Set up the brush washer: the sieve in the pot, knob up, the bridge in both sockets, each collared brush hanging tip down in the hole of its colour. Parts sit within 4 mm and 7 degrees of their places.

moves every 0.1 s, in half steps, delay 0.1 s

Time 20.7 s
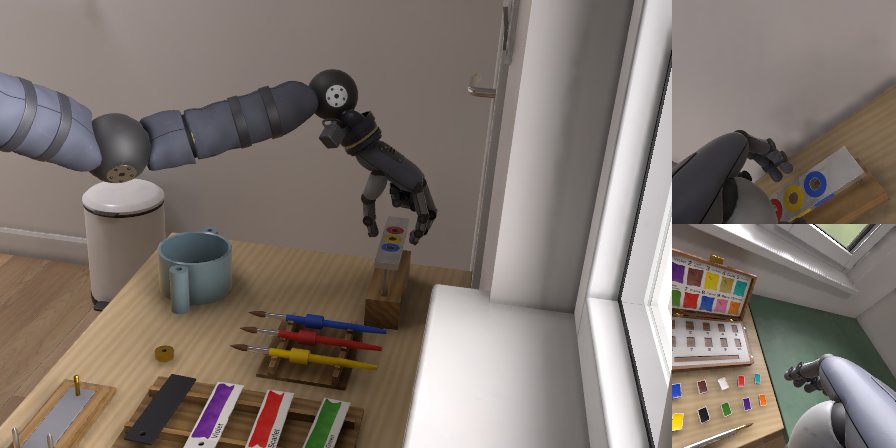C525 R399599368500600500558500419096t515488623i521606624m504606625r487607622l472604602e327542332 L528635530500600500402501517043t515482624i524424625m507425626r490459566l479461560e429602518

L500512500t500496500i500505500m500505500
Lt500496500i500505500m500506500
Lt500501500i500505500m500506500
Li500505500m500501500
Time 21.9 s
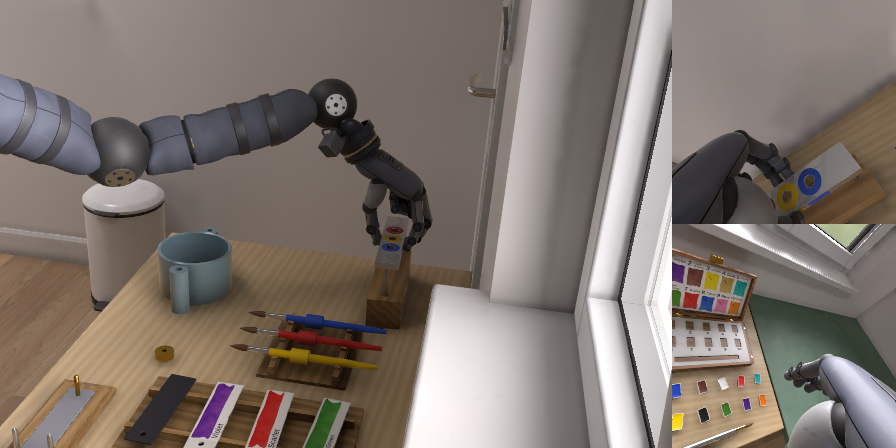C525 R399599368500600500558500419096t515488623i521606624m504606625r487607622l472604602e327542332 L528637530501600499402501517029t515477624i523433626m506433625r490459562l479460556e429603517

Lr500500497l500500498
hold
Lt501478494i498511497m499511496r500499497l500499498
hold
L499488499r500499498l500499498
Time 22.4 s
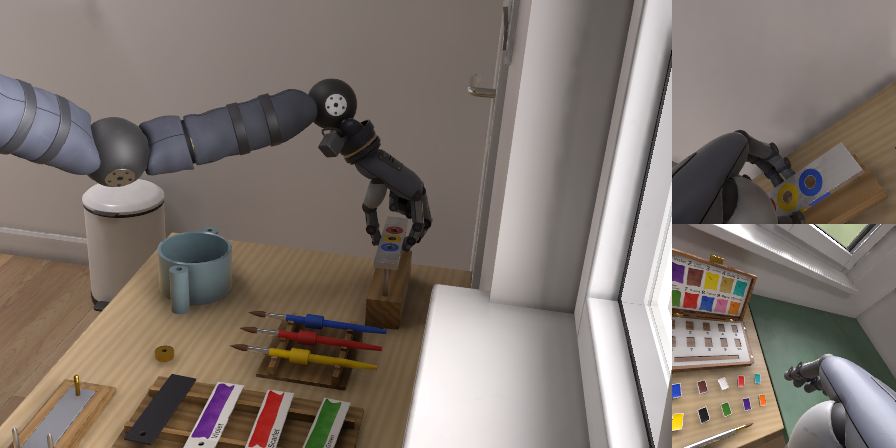C525 R399599368500600500558500419096t515488623i521606624m504606625r487607622l472604602e327542332 L528637530501600499402501517029t515477624i524434625m507434625r490459559l478460554e429603517

L499474499
L500460500
L499452501r500499499l500499499
L494450500
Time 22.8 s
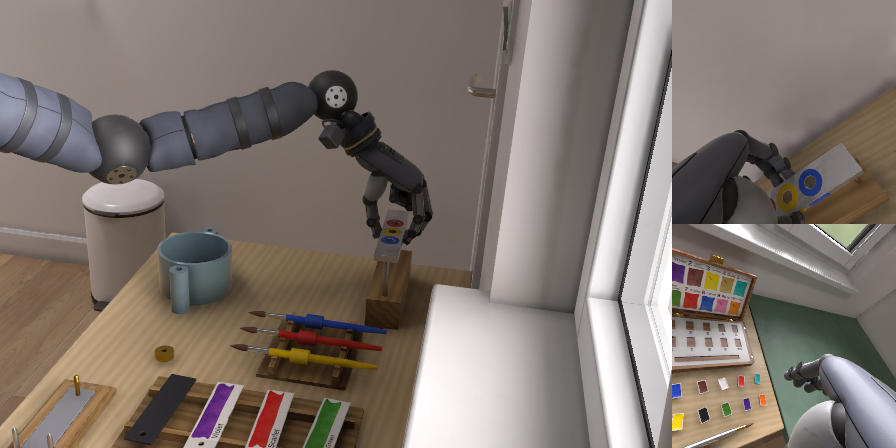C525 R399599368500600500558500419096t515488623i521606624m504606625r487607622l472604602e327542332 L528633530501600499402501517029t515477624i524434625m507434625r490458557l478459552e429602518

L489452500
L467454501
L439458501
L415466502
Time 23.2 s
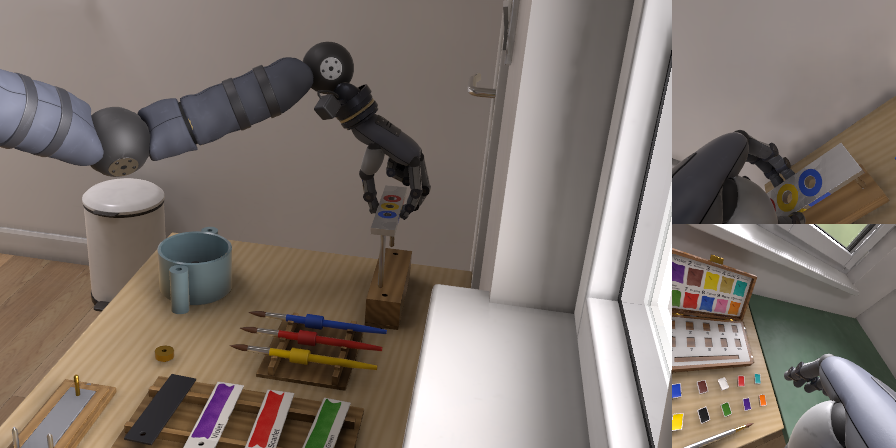C525 R399599368500600500558500419096t515488623i521606624m504606625r487607622l472604602e327542332 L525623530501600499402501517029t515477624i524434625m507434625r490458556l478458551e428600520

L402472504
L398480505
L397486504500502503500
L397490504e429532511
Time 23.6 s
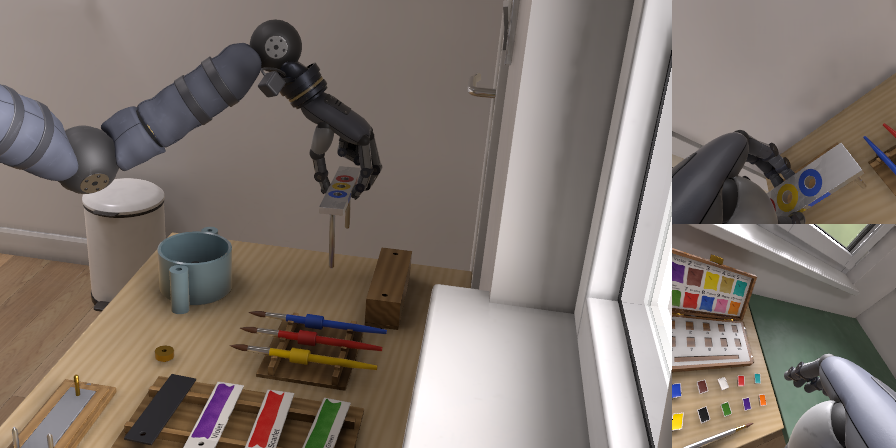C525 R399599368500600500558500419096t515488623i521606624m504606625r487607622l472604602e327542332 L505617531502600500402502517029t515477624i524434625m507434625r490458556l478458551e415609523

L397492504499502501500
L395496502
L395498502
L397502504e414518507
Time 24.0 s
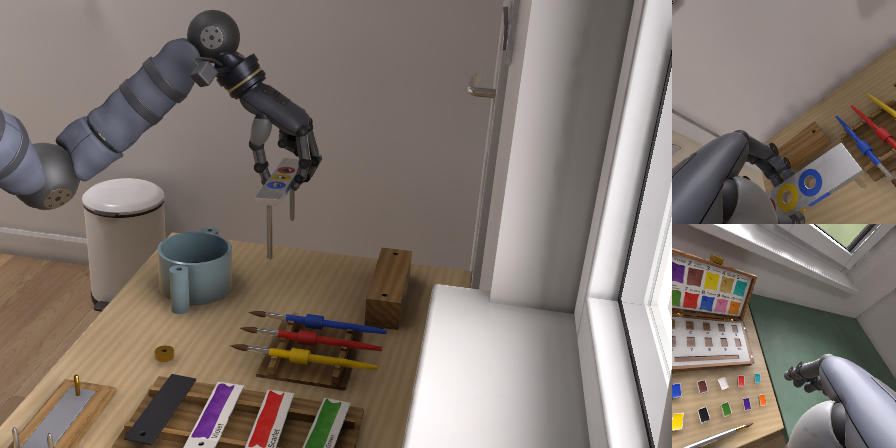C525 R399599368500600500558500419096t515488623i521606624m504606625r487607622l472604602e327542332 L483615532501600500402502518029t515477624i524434625m507434625r490458556l478458551e400617524

L397504504499502501500e397504515
L405506504e397494515
L421510502e415498502
L445514501
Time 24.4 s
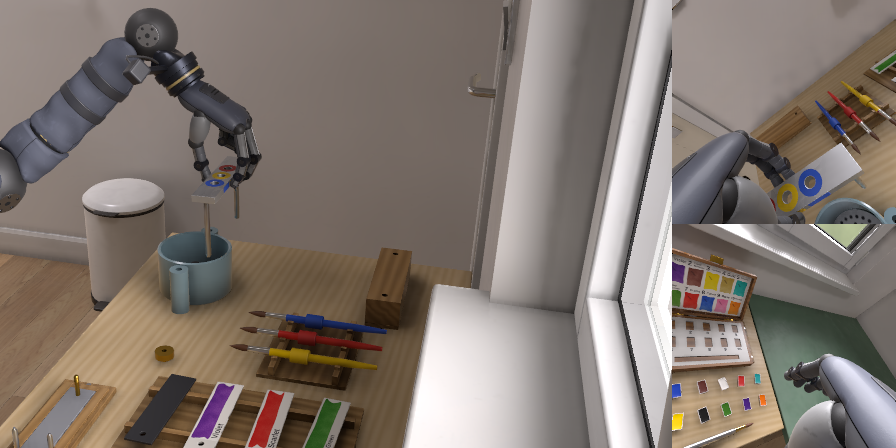C525 R399599368500600500558500419096t515488623i521606624m504606625r487607622l472604602e327542332 L462616533501600500402501519029t515477624i524434625m507434625r490458556l478458551e380619526

L467514501
L486510500
hold
hold
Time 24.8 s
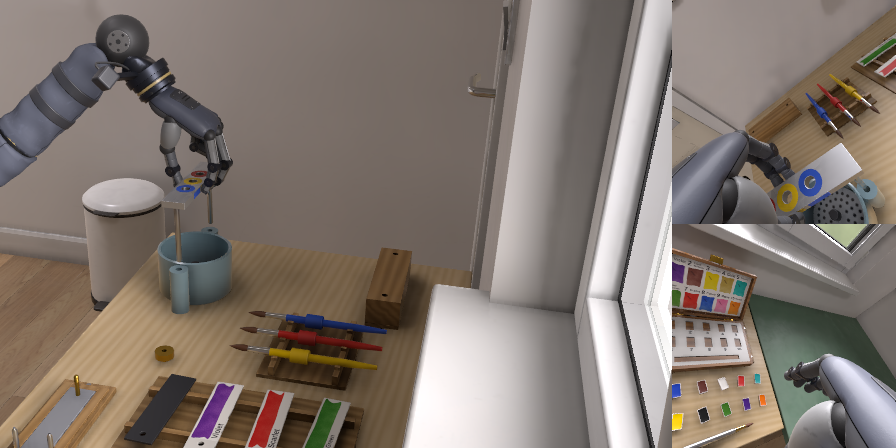C525 R399599368500600500558500419096t515488623i521606624m504606625r487607622l472604602e327542332 L454619533501600499402501519029t515477624i524434625m507434625r490458556l478458551e371620524

hold
hold
hold
L500500500
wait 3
L499502499
L500506497501500501500
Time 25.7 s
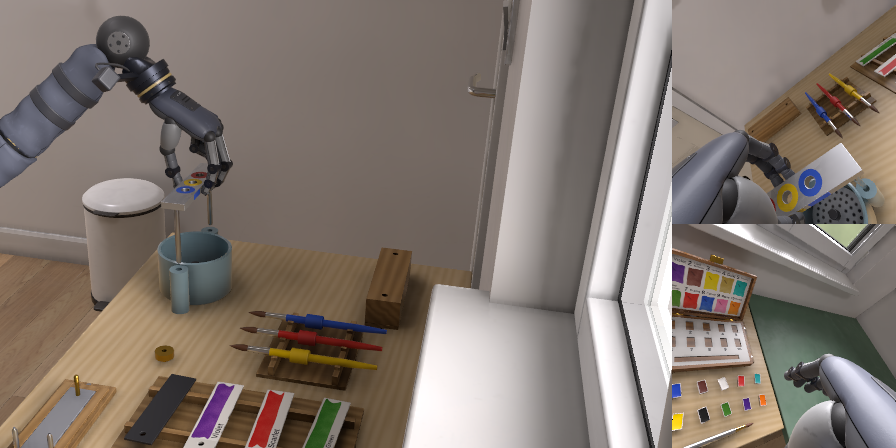C525 R399599368500600500558500419096t515488623i521606624m504606625r487607622l472604602e327542332 L454619533501600499402501519029t515477624i524434625m507434625r490458556l478458551e371620524

L501508499
L500508500501500501500
L499510501
L499510499
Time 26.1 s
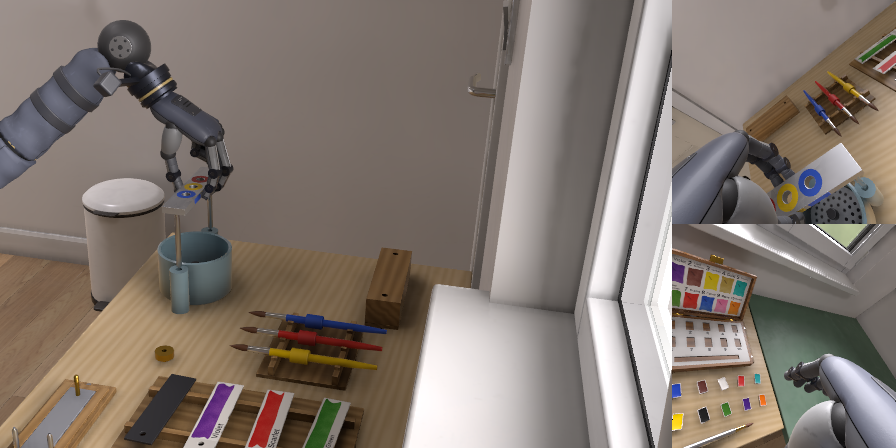C525 R399599368500600500558500419096t515488623i521606624m504606625r487607622l472604602e327542332 L454621533500600500402500519029t515477624i524434625m507434625r490458556l478458551e371621523

L499510499
L500510500
L500510500
L500508500
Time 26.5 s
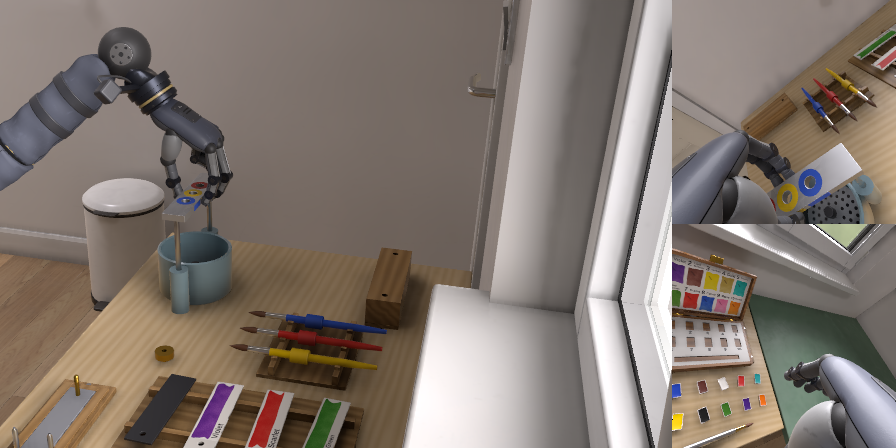C525 R399599368500600500558500419096t515488623i521606624m504606625r487607622l472604602e327542332 L454624533500600500402500519029t515477624i524434625m507434625r490458556l478458551e370622522

L499508499
L499510499
L500510500
L500510500
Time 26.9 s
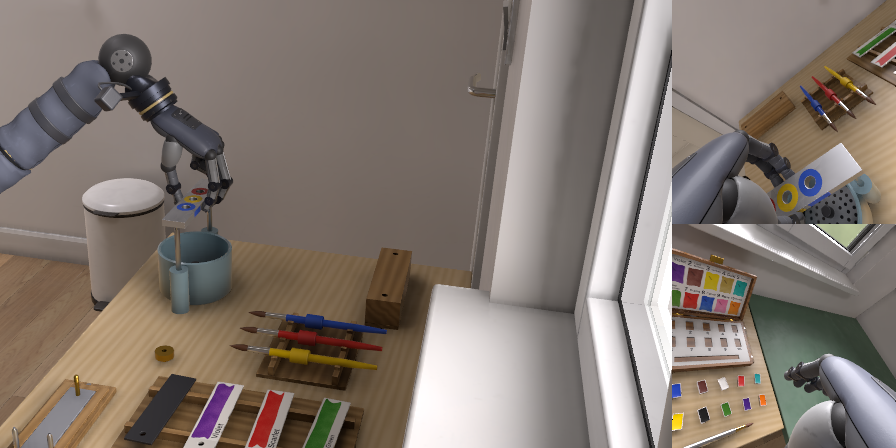C525 R399599368500600500558500419096t515488623i521606624m504606625r487607622l472604602e327542332 L454626533500600500402500519029t515477624i524434625m507434625r490458556l478458551e369622521

L500510500
L499510499
L499508499
L500508500
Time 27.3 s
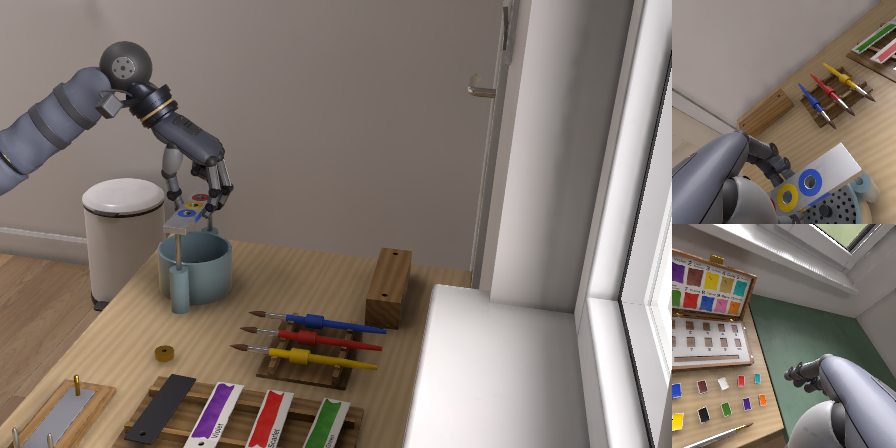C525 R399599368500600500558500419096t515488623i521606624m504606625r487607622l472604602e327542332 L454629533500600500402500519029t515477624i524434625m507434625r490458556l478458551e368623520

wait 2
Lt502480495i499510497m499510497
Lt501491498i499505499m500504499
Lt500501500i500499500m500499500
Lt500502500i500498500m500498500
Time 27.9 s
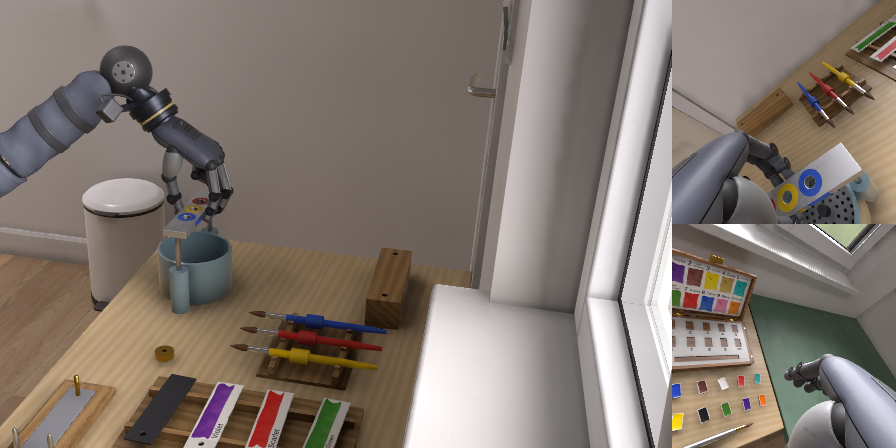C525 R399599368500600500558500419096t515488623i521606624m504606625r487607622l472604602e327542332 L454630533500600500402500519030t515478624i524433625m507433625r490458556l478458551e368624519

Lt500502500i500497500m500497500
L497498500t500503500i500496500m500496500
L497486500t500504500i500494500m500494500r500502502l500501501
L501472499500502500500t500501500r500502506l501502505
L516462487500510500500l500501503
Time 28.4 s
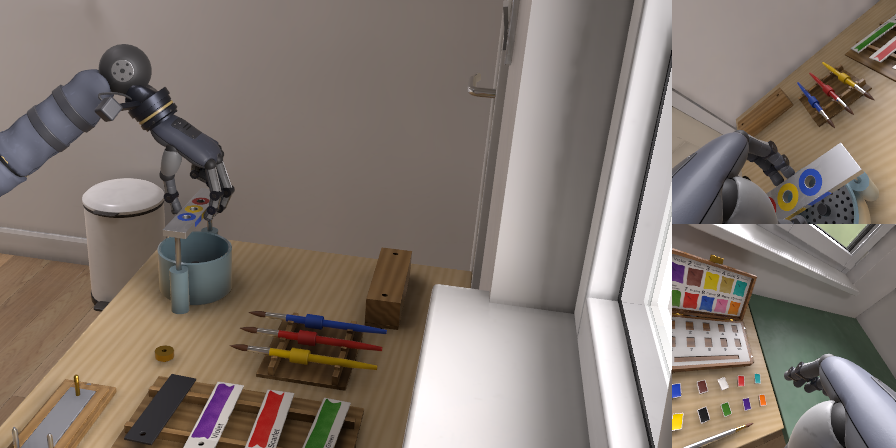C525 R399599368500600500558500419096t515488623i521606624m504606625r487607622l472604602e327542332 L453629533500600500402500519039t515482624i524428625m507428626r490458557l478458551e368623520

L533462473500522500500t500494500i500505500m500505500r500500507l501502507
L553468456500540500500t500494500i500505500r500500505
L568476444500554500500t500495500i500505500m500506500
L577488435500560500500t500495500i500505500m500505500e592474519
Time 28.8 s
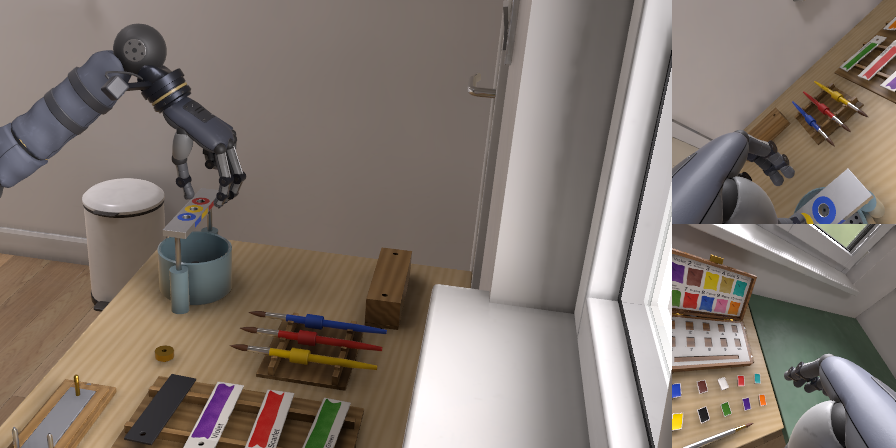C525 R399599368500600500558500419096t515488623i521606624m504606625r487607622l472604602e327542332 L460621528500600500406500535034t515478624i524430625m507430626r490460565l479461559e376619526

L580500433500562500500t500496500
L580514433500562500500t500499500i500501500m500501500
L578524434499562499500t500495499i499503499m500503499r500500499l500500499
L575534434499562499500t500498500i500501500m500501500r500501500l500499500
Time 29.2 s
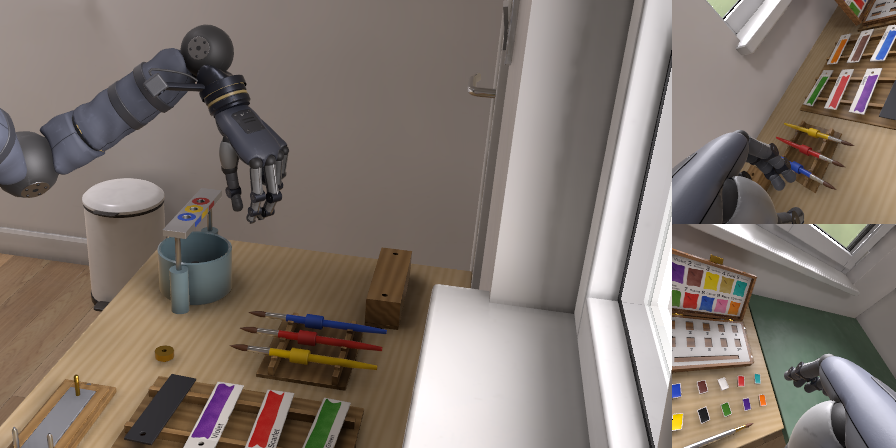C525 R399599368500600500558500419096t515488623i521606624m504606625r487607622l472604602e327542332 L477621513499600501432499573025t515474624i524434625m507434626r490460566l479461560e396613529

L573544437499562499500t500497499i500502500m500502499r500500499
L570552442499562499500t500501500i500499500m500499500r500500501
L565558444499562499500i500499500
L555560451501558499500l500501500
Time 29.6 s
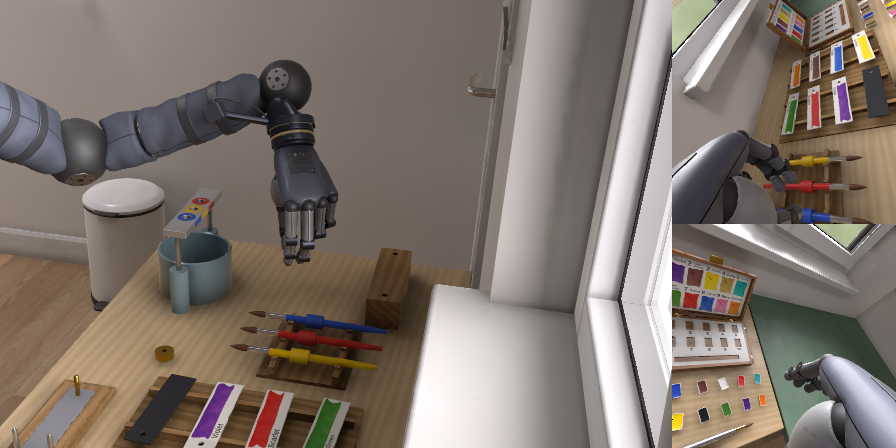C525 R399599368500600500558500419096t515488623i521606624m504606625r487607622l472604602e327542332 L493630499499600500473500596020t515471624i524436625m507436625r490460566l479460560e416606525

L547558459501552499500
L534548472499540499500
L521536485499526499500
L510522493499516499500
